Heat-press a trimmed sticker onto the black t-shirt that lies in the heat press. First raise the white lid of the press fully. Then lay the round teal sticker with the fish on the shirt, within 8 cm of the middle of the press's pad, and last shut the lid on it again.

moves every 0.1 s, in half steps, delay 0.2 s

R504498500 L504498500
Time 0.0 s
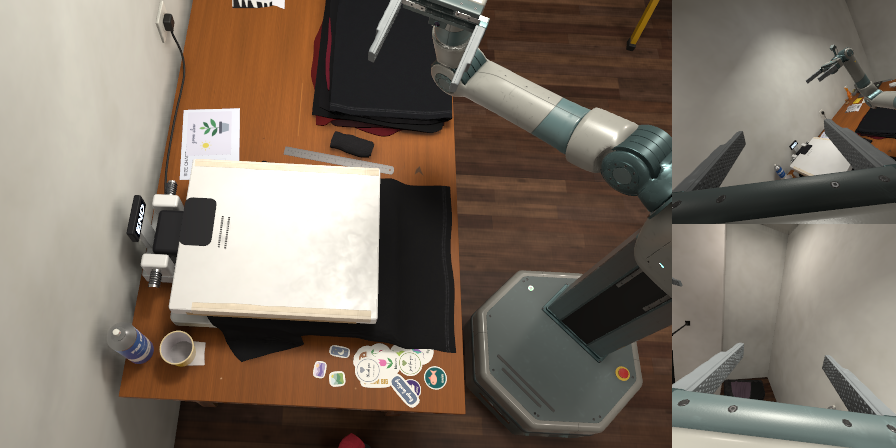C566 R536692401460507409408498540128e578770466 L614681276423507564561538569128e689752207

hold
Re513498513
Re521494523
Re525494527
Re523490525
Re523492523
Re523492523
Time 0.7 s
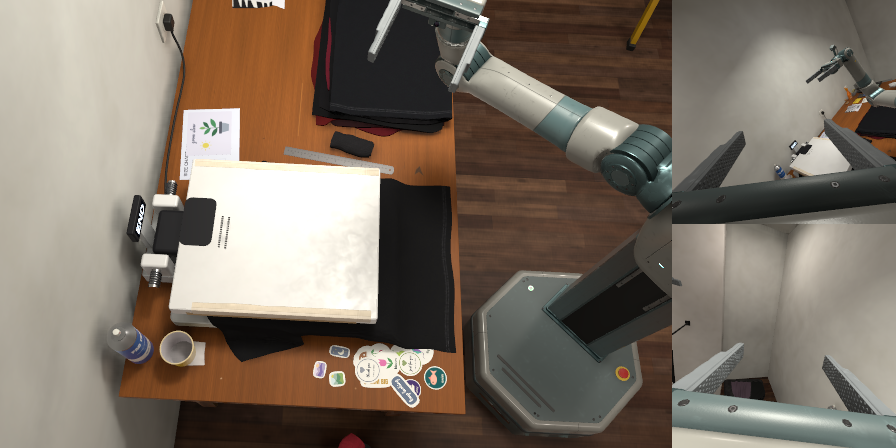C566 R536692401460507409408498540128e581770469 L614680276423507564561538569128e689752207

Re523490523
Re521490521
Re523492521
Re523490521
Re523490521
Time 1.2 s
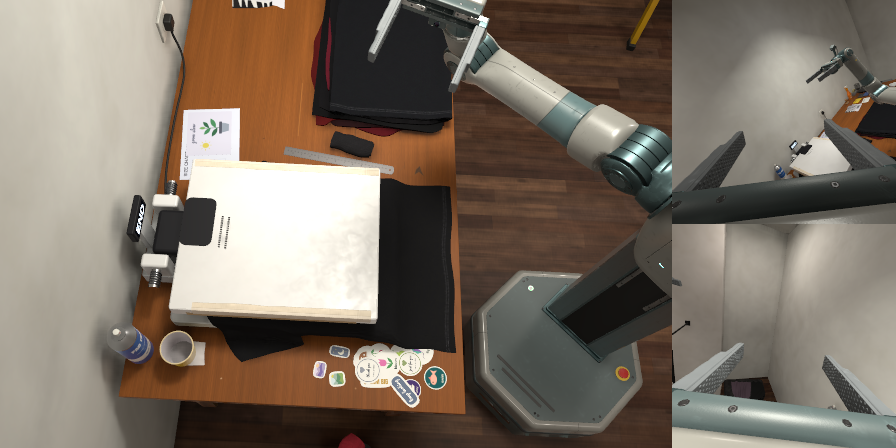C566 R536692401460507409408498540128e586768473 L614680276423507564561538569128e689752207

Re523490521
Re523486521
Re523488519
Re523486519
Re523486519
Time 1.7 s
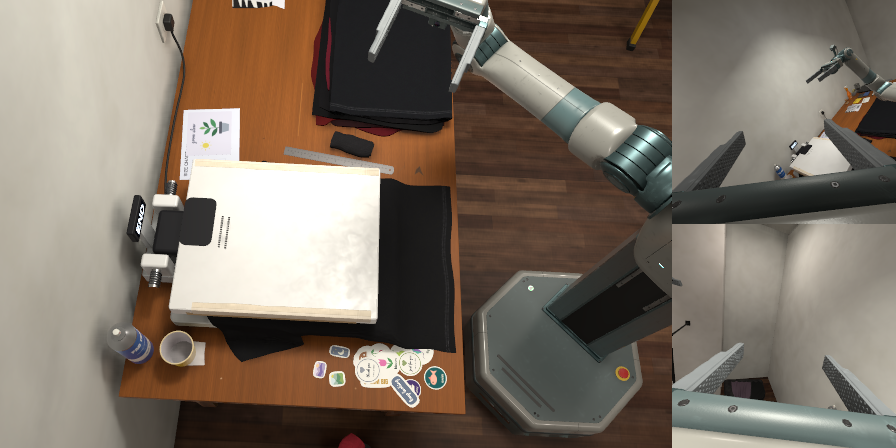C566 R536692401460507409408498540128e590766478 L614680276423507564561538569128e689752207

Re523484519
R504508502502500504460
R506530500504500510460e531514517
R506562500507500518460
R504598500511500526478
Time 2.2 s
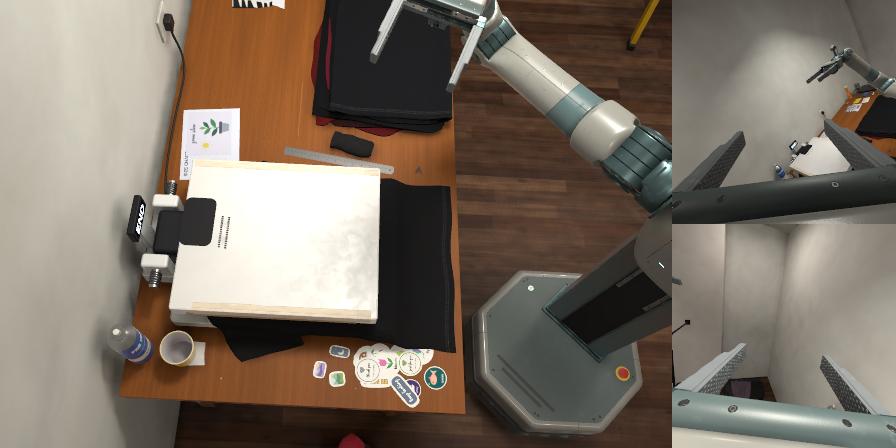C566 R536693401460507409408497540105e595763482 L614680276423507564561538569128e689752207

R506624498515500531500
R506638494516500537500e570598503
R507642488516500539500
R509642486516500541500
R513642483516500541500
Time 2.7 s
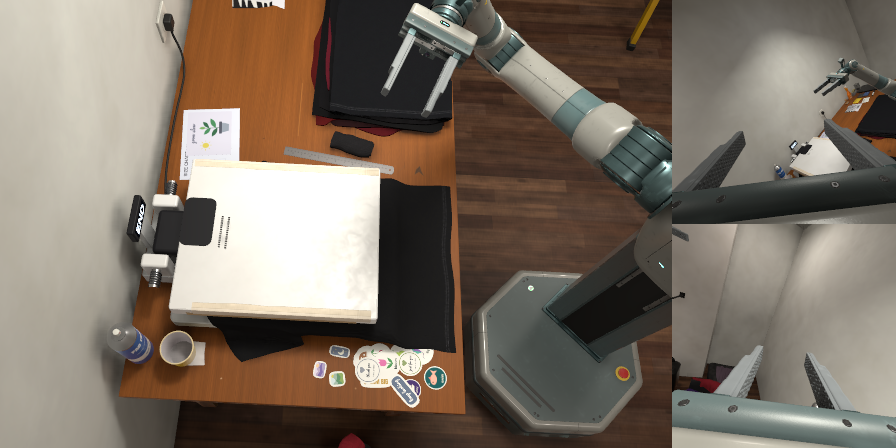C566 R536715400458507409411475539068e606778484 L614680276423507564561538569128e689752207

R513640483516500541500e571612467
R515642483516500541500e574608461
R515640485516500541500e582600460
R520640489516502539500e584598452
R520640489516502539500e583598442
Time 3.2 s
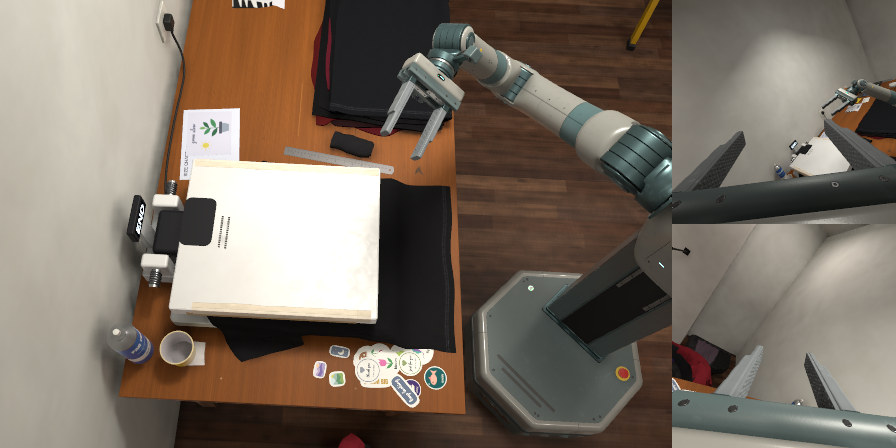C566 R538745397456504410424446535068e622801479 L614680276423507564561538569128e689752207

R520642491518506537500
R518642491520508533500
R518644491521512529500
R516644491523514525500
R514646491527518521500
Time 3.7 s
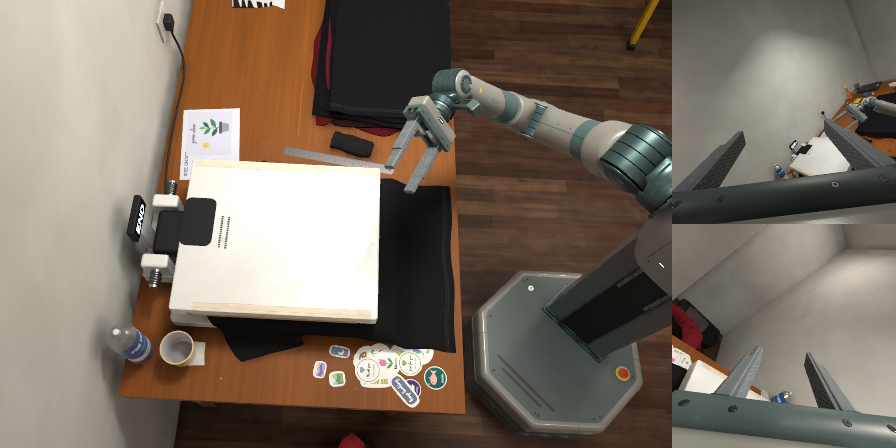C566 R541775395452501412442424530068e640822466 L614680276423507564561538569128e689752207

R512646491529522519500
R512646489531524515500
R512646489531524513500
R514646491531524513500
R518646493533524513500
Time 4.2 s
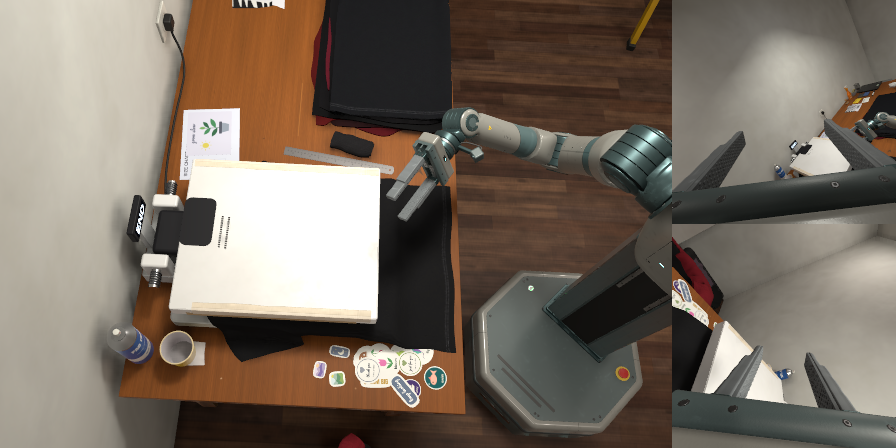C566 R543806393439509421458412522068e659835450 L614680276423507564561538569128e689752207

R522640495531522515500
R524626497529518515500
R524610501525514515500
R520590501521510513500
R516566503515508511500
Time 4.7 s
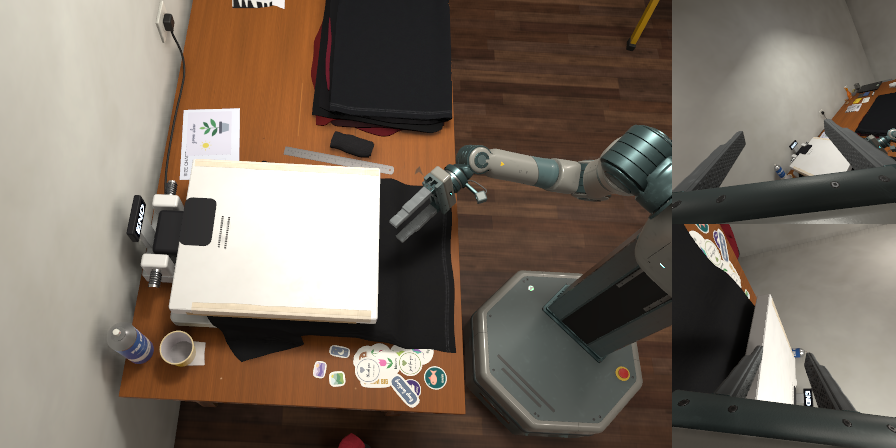C566 R546835391426517435471405508068e677841433 L614680276423507564561538569128e689752207

R510538502
hold
hold
hold
hold
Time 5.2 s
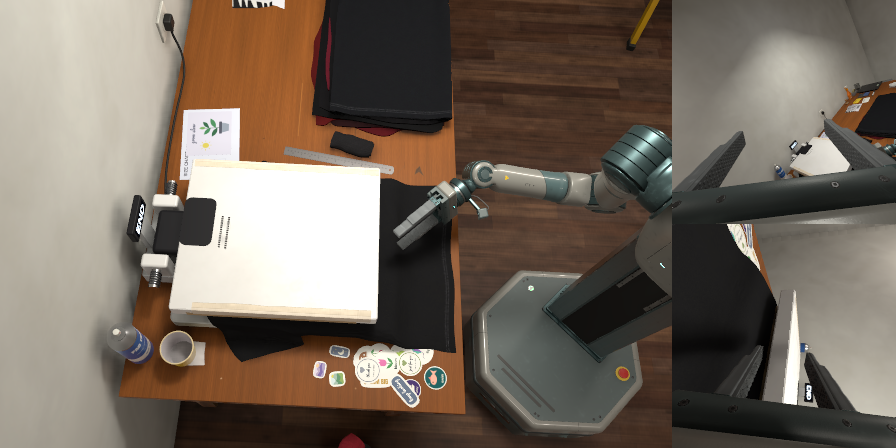C566 R549846391423518439477403501068e685842425 L614680276423507564561538569128e689752207

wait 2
R502496502
hold
R502496504
hold
R502498502
hold
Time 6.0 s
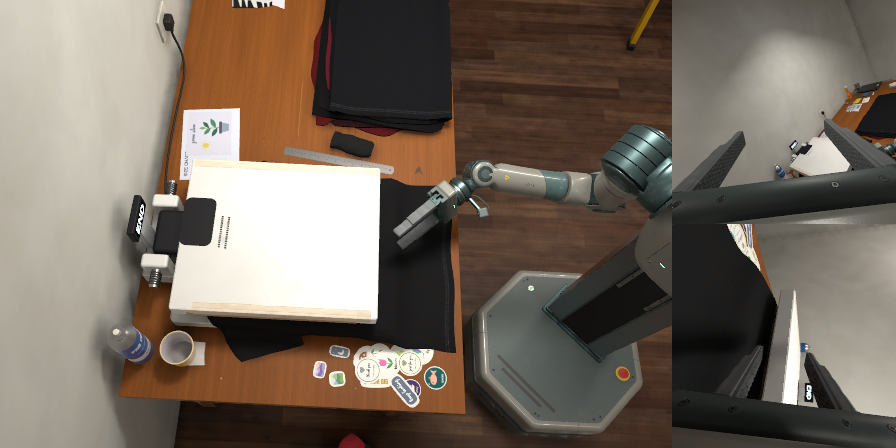C566 R549845392423518439477403501068e685842425 L614680276423507564561538569128e689752207

hold
R486510493
R467520484
R440526469e437526477
R422524460e421530472
R420516460e419528472
R430508465e427520477
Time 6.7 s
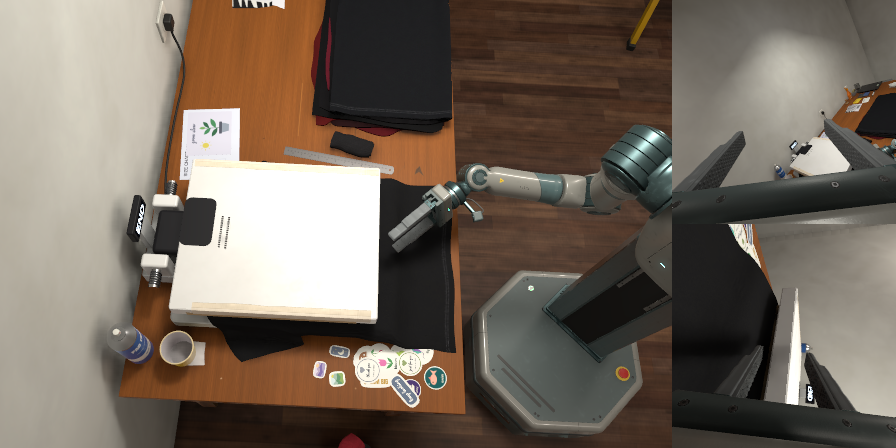C566 R544848389423518439477403501068e681844424 L614680276423507564561538569128e689752207

R447504472
R459498480
R475486487502502498500
R490470492502504498500
R498456498502504498500
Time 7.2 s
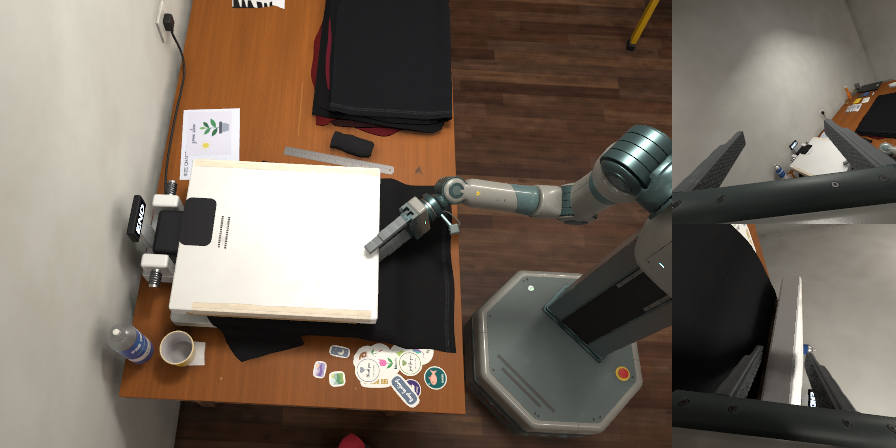C566 R530850382423518439477403501068e667848420 L614680276423507564561538569128e689752207

R500444500502506498500
R498418500502508498500e483506485
R496394500502510498500e469508477
R490366500502512498500e445510473
R484348499504514498500e419510474
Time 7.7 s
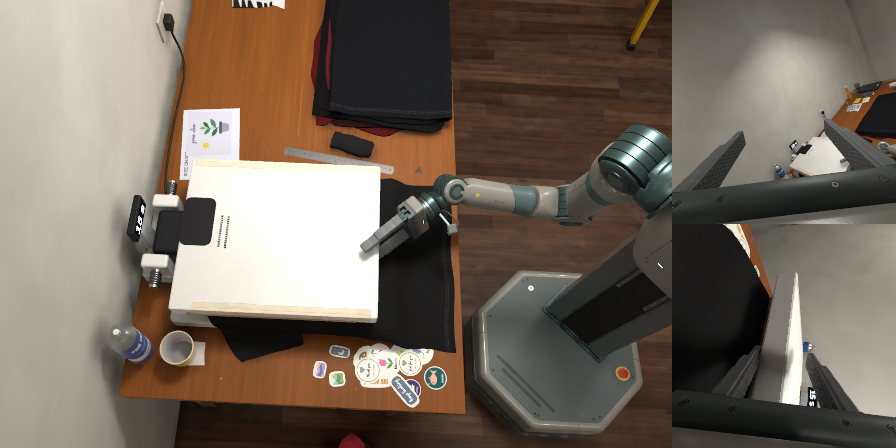C566 R528845381421521442473404501073e665848419 L613681276423507564561538569128e689752207

R476344499504514496500e389506477
R468348497504514494500e365500482
R460354500502514492500e343490489
R454354500502514492500e326476498
R450356502502512492500e312460505
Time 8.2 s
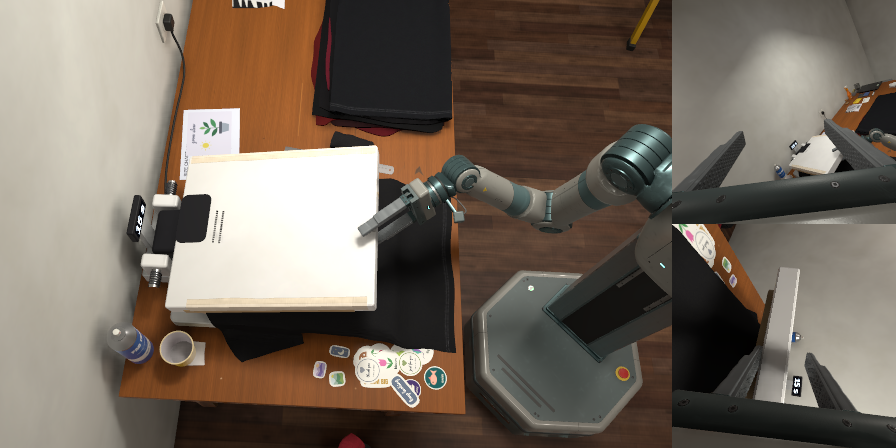C566 R525817382417526450470405500069e649850414 L614680276423507564561538569128e689752207

R444358503504512492500e304442509
R438362503504510492500e302424509
R432364503504510492500e308406511
R426368503502510492500e323392516
R420372506502510492500e342372553
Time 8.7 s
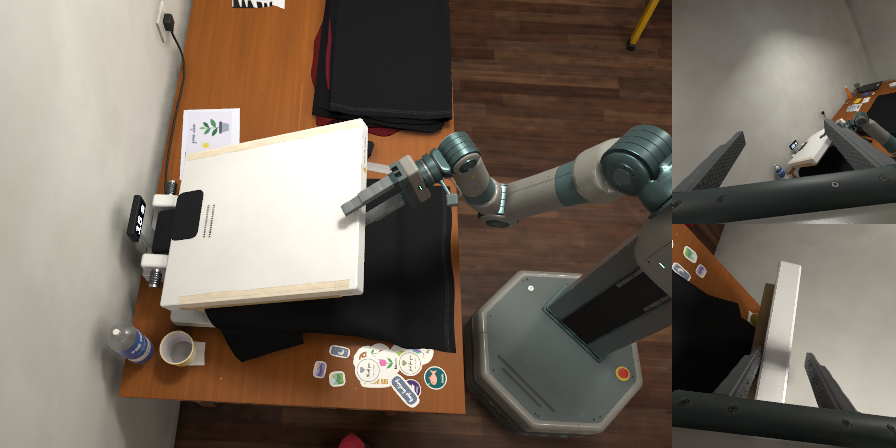C566 R514789382416533458463407501069e611841416 L614681276423507564561538569128e689752207

R414376506504510492500e364352592
R410382506504510490500e385334613
R406388506504510490500e398334587
R404392506504508490500e408342554
R398396505504508490500e420340544
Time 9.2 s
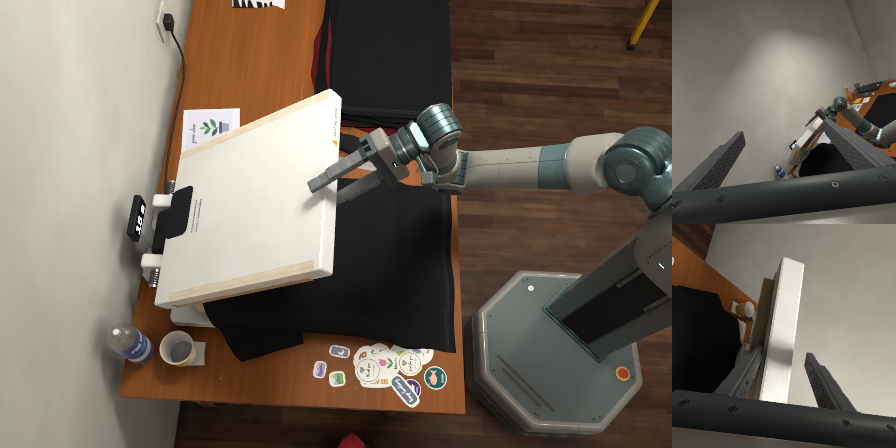C566 R497764382416541465456410502068e579814428 L614681276423507564561538569128e689752207

R396402505504508490500e431342533
R400412507504508490500e447346530
R408424508504506492500e461360524
R410432508504504492500e464378502
R410438508502504492500
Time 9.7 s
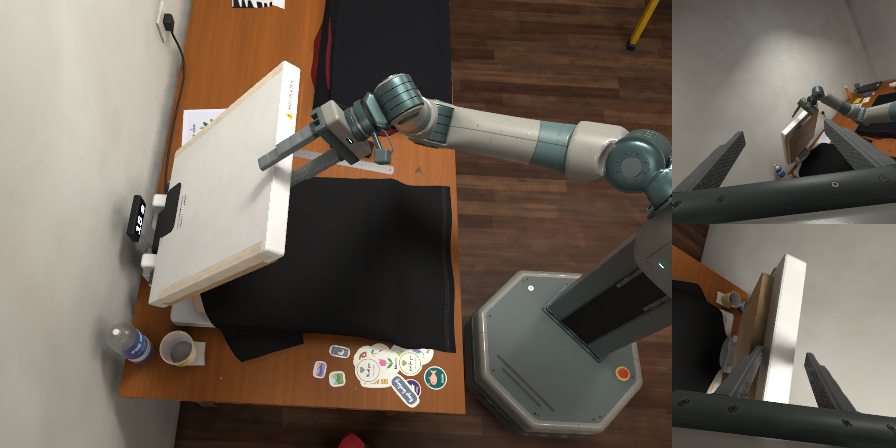C566 R476744383418550471448415502068e562780438 L614681276423507564561538569128e689752207

R408442506502506492500
R400442505502504490500
R394444501504504490500
R390446501504504490500
R394450501504504490500
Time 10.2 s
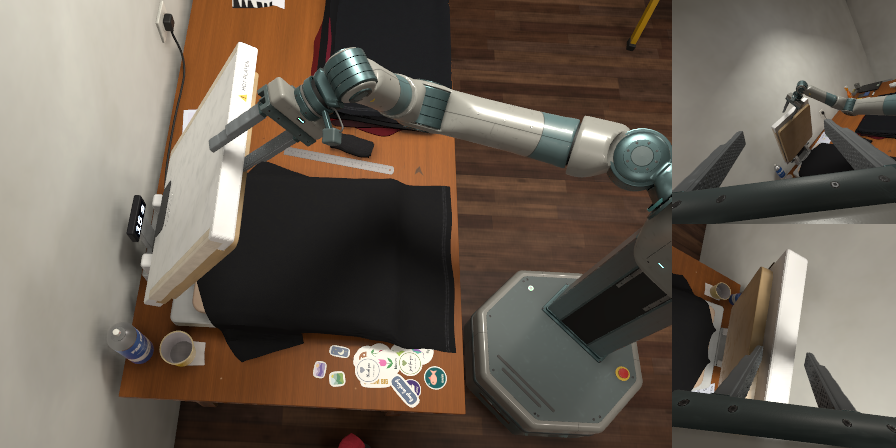C566 R456732385421556476442419503068e554759432 L614680276423507564561538569128e689752207

R406456500504504492500
R420464498504502492500
R434472497504502494500e503376428
R448478496502502496500e509378438
R464484500e512402453
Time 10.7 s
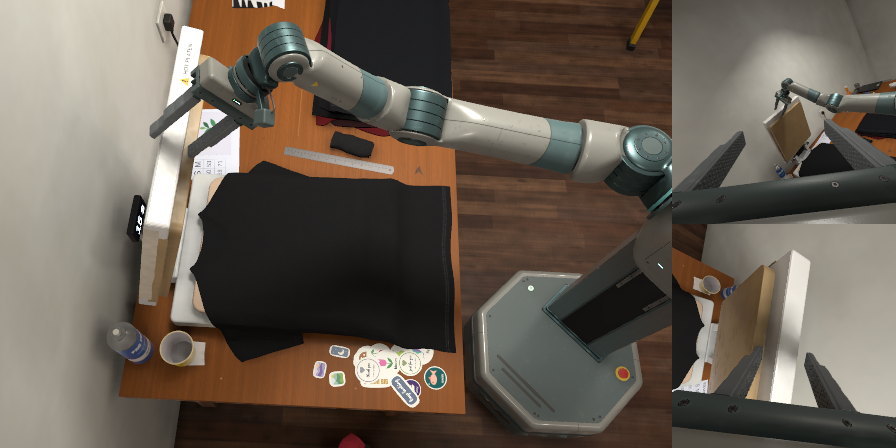C566 R434723386426564479435424503068e547736411 L614681276423507564561538569128e689752207

hold
hold
hold
hold
hold
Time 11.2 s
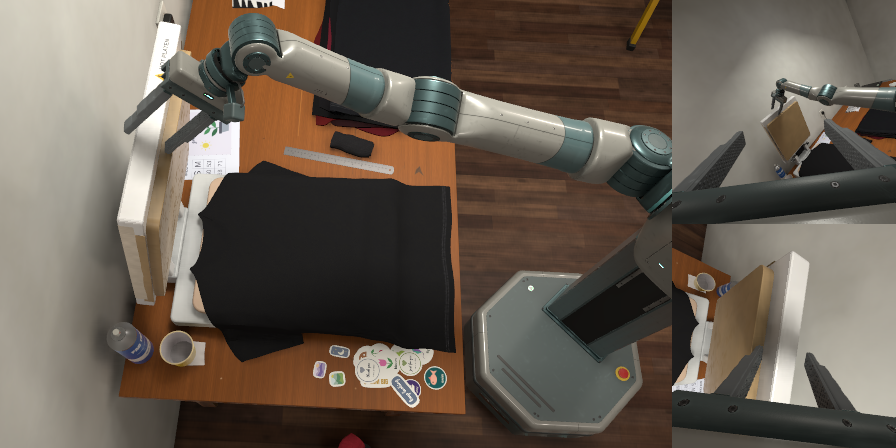C566 R426720386427565480433426503068e549719403 L614680276423507564561538569128e689752207

hold
hold
R508496500
R512496497
hold
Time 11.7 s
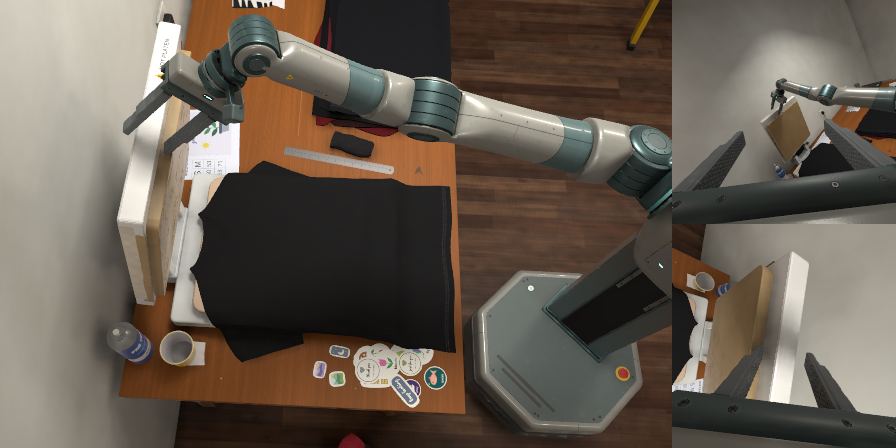C566 R426720386427565480433426503068e549719403 L614680276423507564561538569128e689752207

hold
R508496500500500500500
hold
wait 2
R522482505
R542470506e499512532
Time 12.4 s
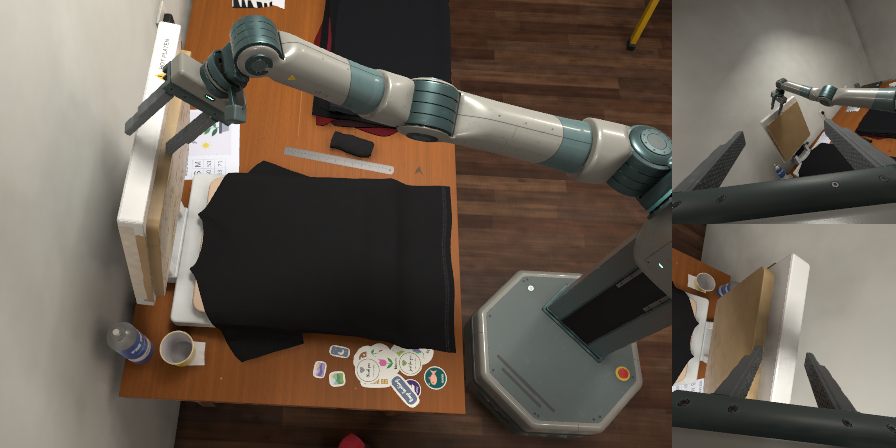C566 R427720385427565480433426503068e549721404 L614680276423507564561538569128e689752207

R570472501498500496500e500536550
R592490490498500494500
R597528467496502490500
R590566450494504490500
R579594434494506492500
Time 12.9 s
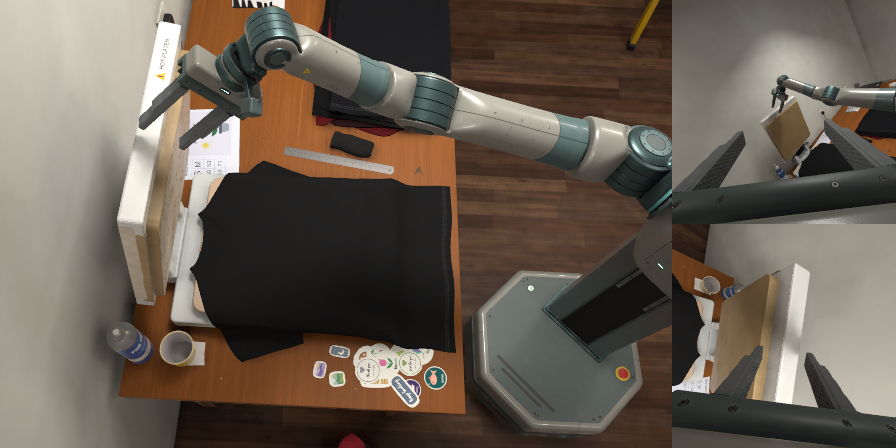C566 R435717386428566480432427504068e549726412 L614680276423507564561538569128e689752207

R575604430492508494500
R575606430492508496500
R577604430490508496500
R577604432490508498500
R577604432490508498500
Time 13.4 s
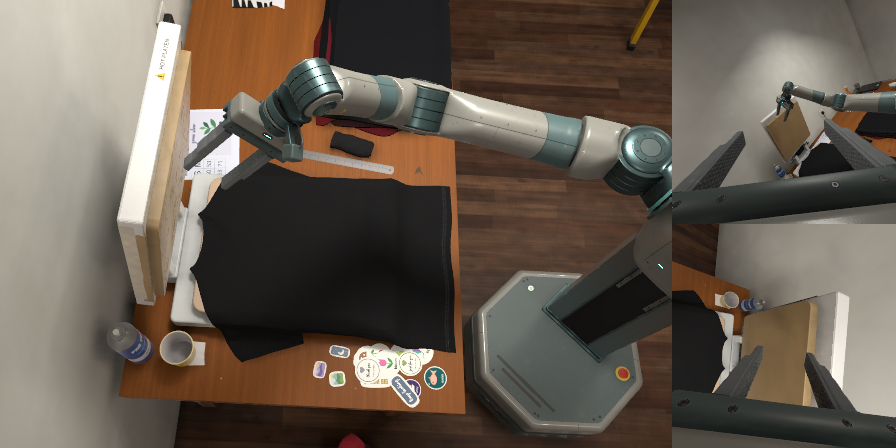C566 R451734373429568481430430510068e550746423 L613681276423507564561538569128e689752207

R579604432490508498500e515566521
R579604432490506496500e515564515
R581604436490504494500
R583602438490502494500
R587602442490500492500
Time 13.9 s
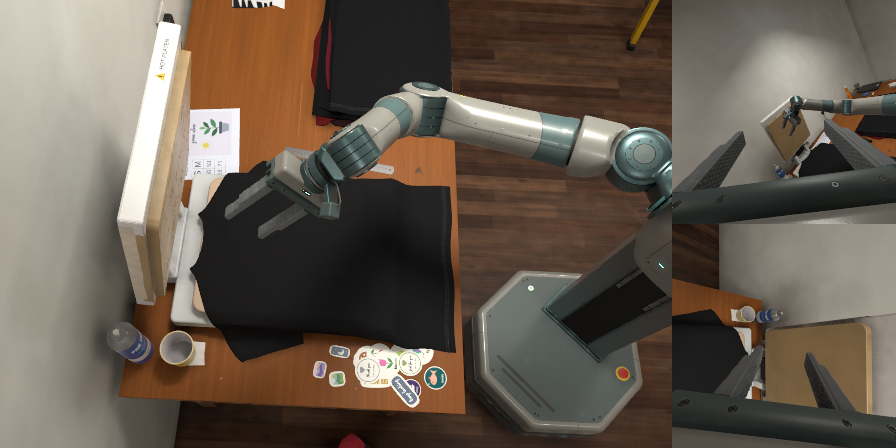C566 R466756360428567481431431519068e553760430 L614680276423507564561538569128e689752207

R589602442490500490500
R591602444489498488500
R594602446489496486500
R596602449489494486500
R598602451489492484500
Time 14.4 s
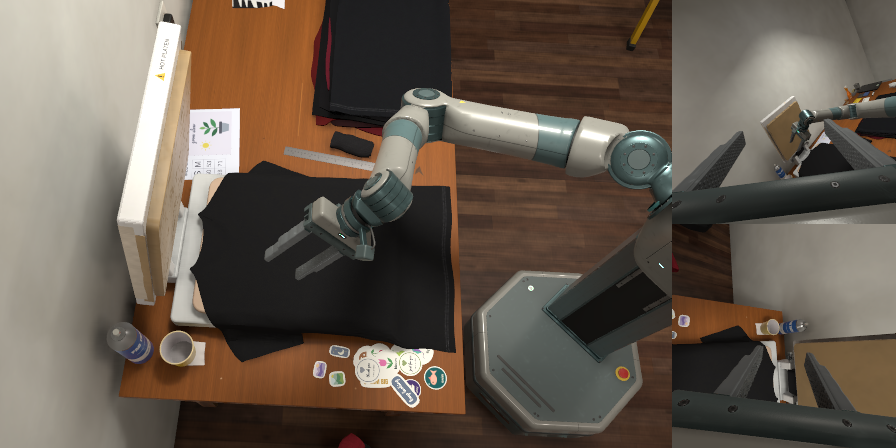C566 R484777347431569477428436525068e557770434 L614680276423507564561538569128e689752207

R600602453489492482500
R602600453489490480500
R602600455489490478500
R604600457489490476500
R604600457489490474500
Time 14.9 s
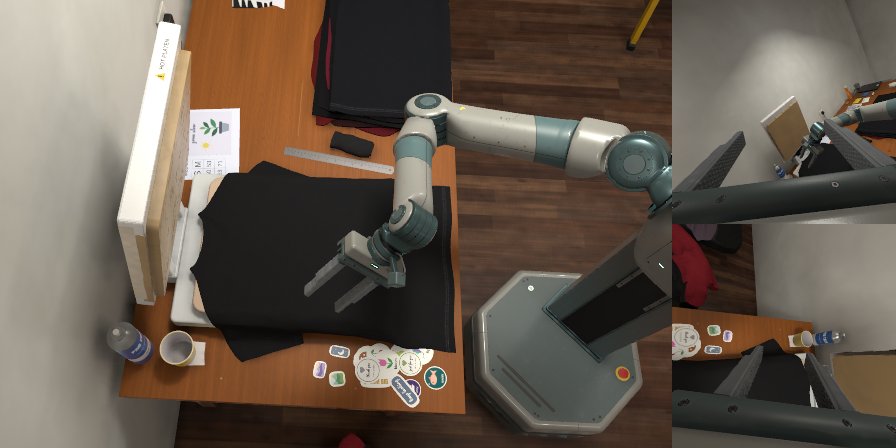C566 R503799337440573468420446526068e561779436 L614680276423507564561538569128e689752207

R606600457489490474500
R606600459489492474500
R608598459487492477500
R608598459487492477500
R608596459487494477500
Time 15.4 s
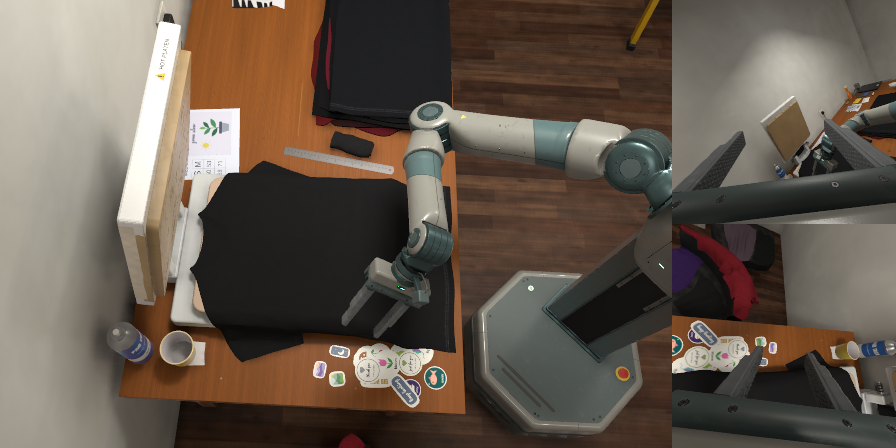C566 R524820328456579458410463524068e566789437 L614680276423507564561538569128e689752207

R606596459487494477500e544574492
R606596461485496477500e556586489
R606596461485498477500e564588491
R606596461485500479500
R606594459485500481500
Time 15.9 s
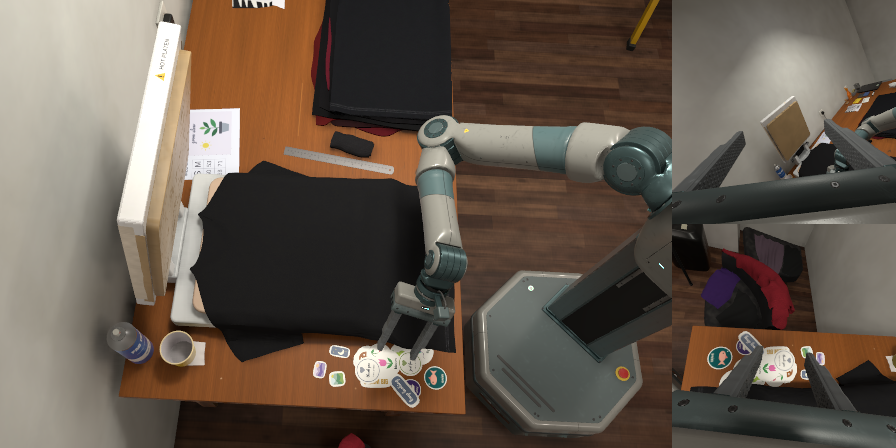C566 R546841319471581449405480523068e574803437 L614680276423507564561538569128e689752207

R604594461483500483500
R591592466485502487500
R571590475490502490500
R547580484494502494500
R526570493
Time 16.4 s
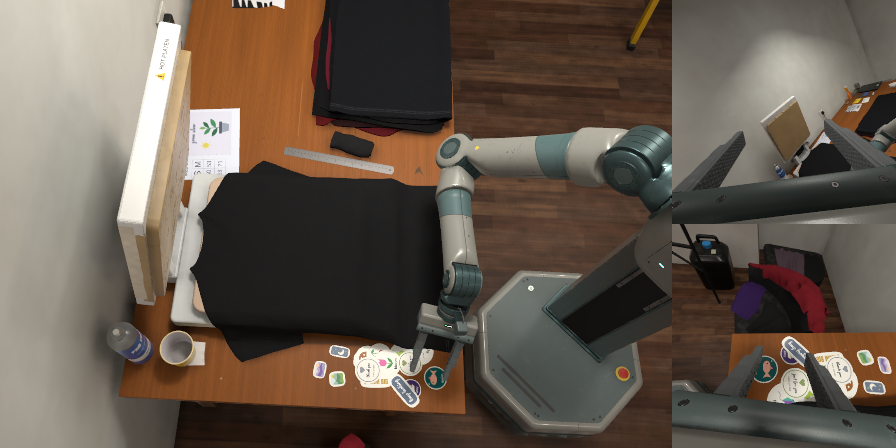C566 R567861311482578440403496524068e589820436 L614680276423507564561538569128e689752207

R512548497498500498500
hold
hold
hold
hold
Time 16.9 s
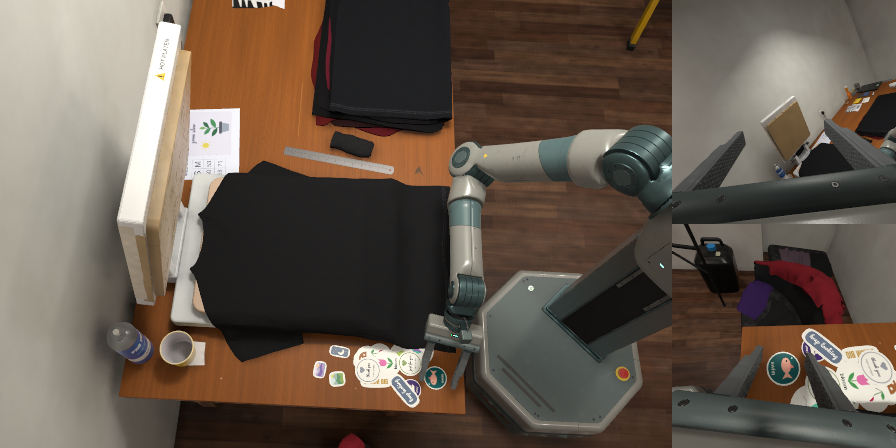C566 R573875309484576438403500525068e597826435 L614680276423507564561538569128e689752207

hold
hold
R500498502
R496498502
hold
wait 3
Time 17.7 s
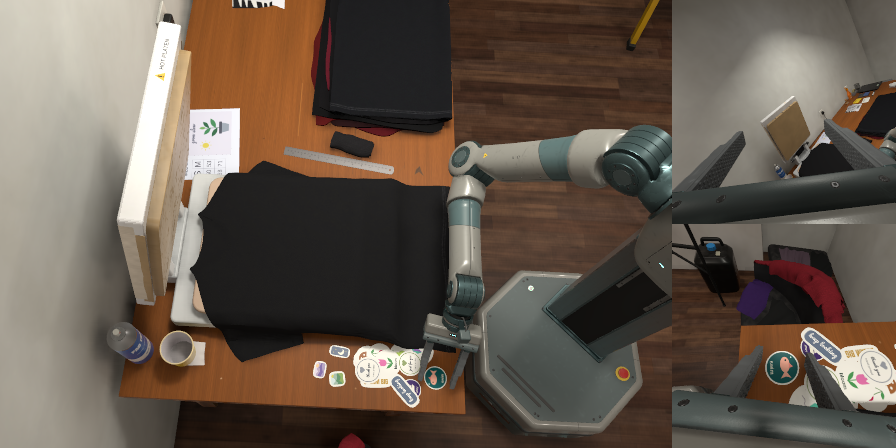C566 R572875309484577438403500525068e596826435 L614680276423507564561538569128e689752207

R502498502500500500464
hold
hold
R504498502
R504500502
R502502502
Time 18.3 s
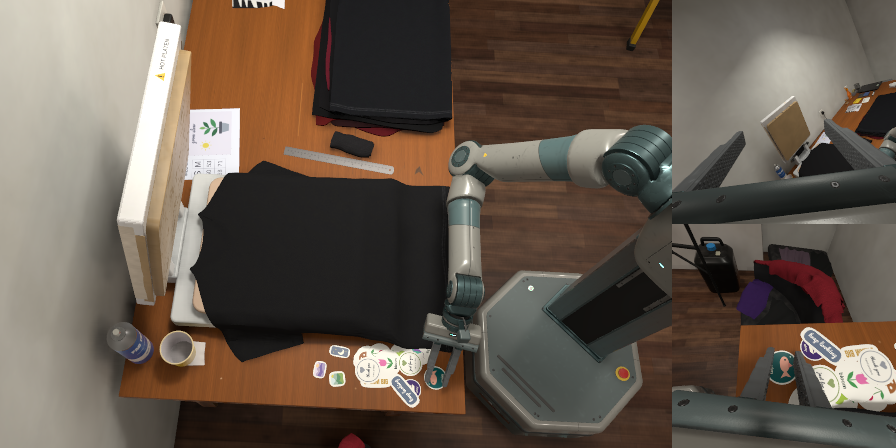C566 R572875309484577438403500525032e596826435 L614680276423507564561538569128e689752207

R502506502
R502506502
R502508502
R502506500
R502508500
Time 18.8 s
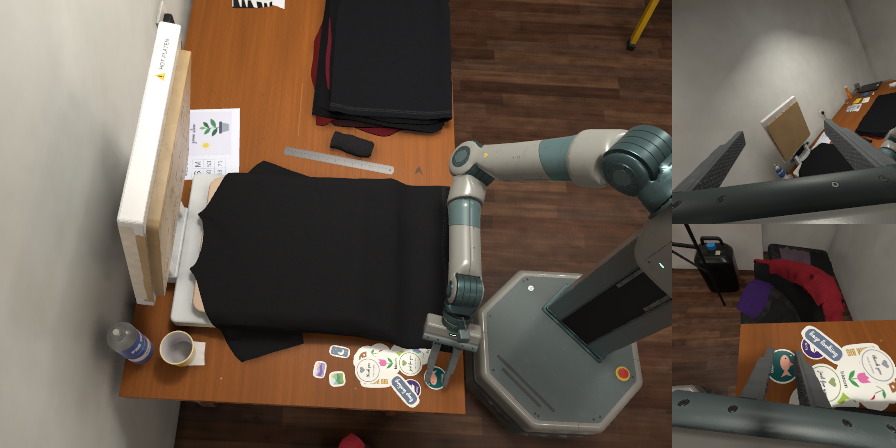C566 R572876310484577438403500525032e597826436 L614680276423507564561538569128e689752207

R502506500
R502506502
R502508502
hold
hold
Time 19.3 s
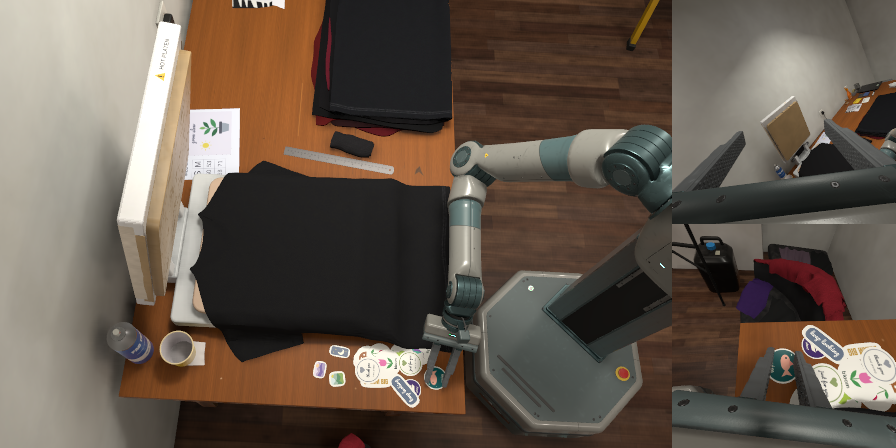C566 R572877309484576437403500525032e597826436 L614680276423507564561538569128e689752207

R502506502
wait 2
R502506502502500500490
R502506502502500500490
R502506502502500500490
R502506502502500498490
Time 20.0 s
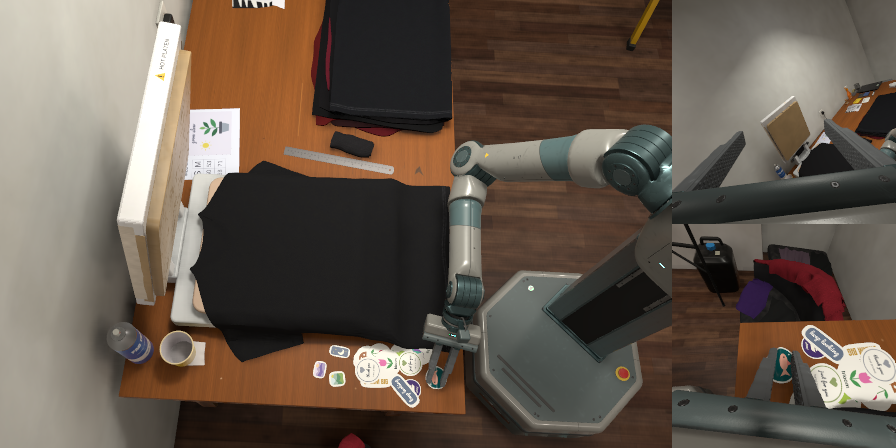C566 R572877309484576437403500525023e598826436 L614680276423507564561538569128e689752207

R502506502502500498493
R502506502502500498493
hold
hold
hold
hold
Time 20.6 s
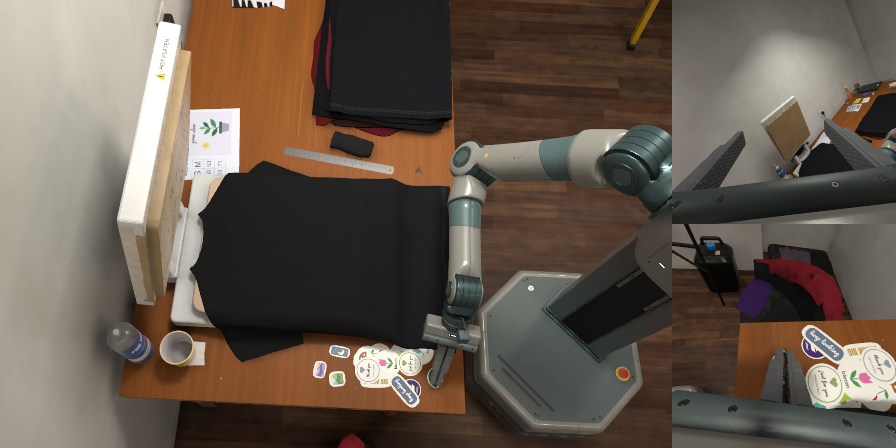C566 R572877309484576437403500525004e597826435 L614680276423507564561538569128e689752207

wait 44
R502504502
R502502502
R502494502
R502480502500500500500
R502466502500500500495
R502454500
R502456500
R502470500
R502484500
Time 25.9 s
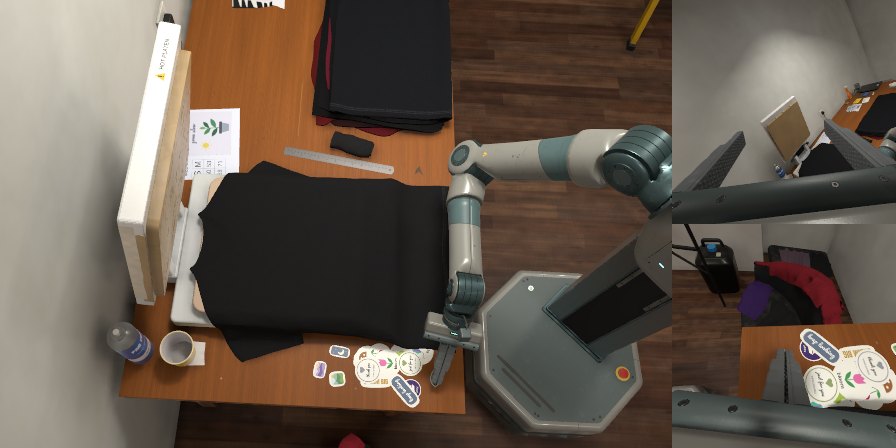C566 R572872310484577438403500525002e596825436 L614680276423507564561538569128e689752207

hold
hold
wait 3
R500472502
R492448506500502502500
R465430526498510502500
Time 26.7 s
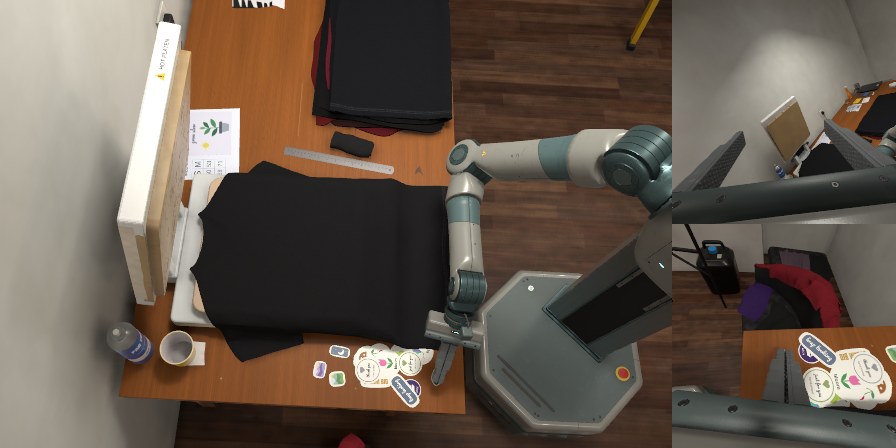C566 R572869310485577438403500525002e595824436 L614680276423507564561538569128e689752207

R434434549498518502500
R407446570496526502500
R392458581496532502500
R384466587496534502500e491450560
R382470590496536502500e493450556
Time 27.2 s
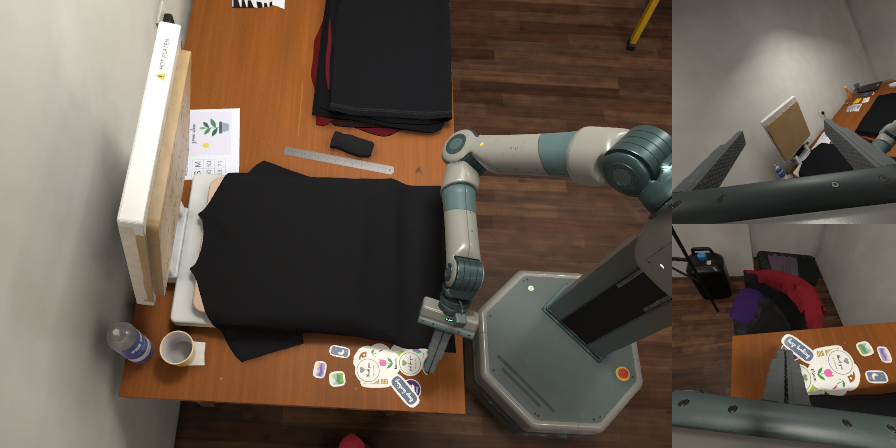C566 R563858316479576438405500532002e591818441 L614680276423507564561538569128e689752207

R382472590498536502500e494454550
R382474590498536504500e498460542
R382476592500536504500e498464534
R382480594500536504500e497468528
R384484593502536502500e495472522
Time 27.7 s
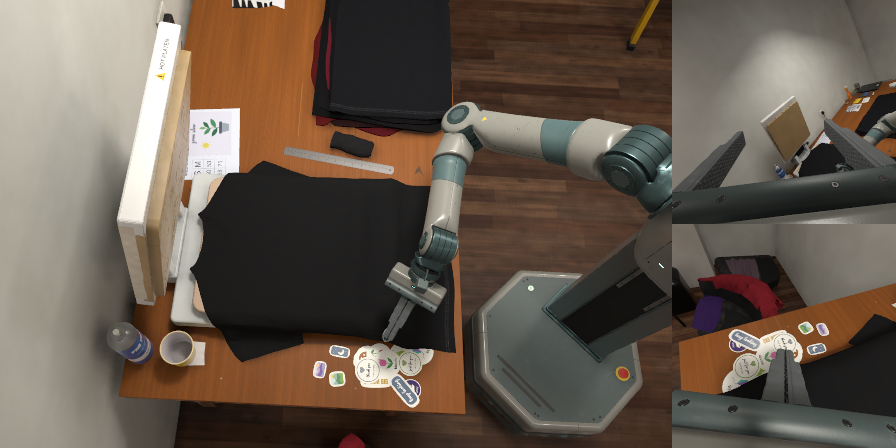C566 R539852334464574444416500555002e590808453 L614680276423507564561538569128e689752207

R386488595502534502500e495476518
R386490595502534504500e495478512
R386492597502532504500
R386490599500532506500
R388490599498530506500
